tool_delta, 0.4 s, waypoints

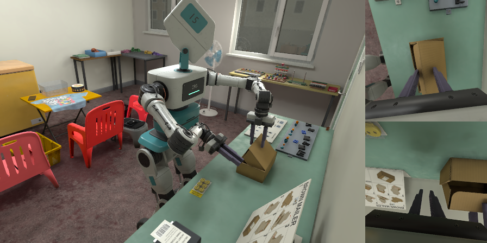R 301 622 869, 75 33 -58, 63 -5 78, 22. L 425 599 1006, 6 100 -4, 81 -7 -58, 47. Base. Camera 1520, 2 44 90, 100 -5 0

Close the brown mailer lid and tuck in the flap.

R500500500500500500500 L500496519459500500497 B500500500
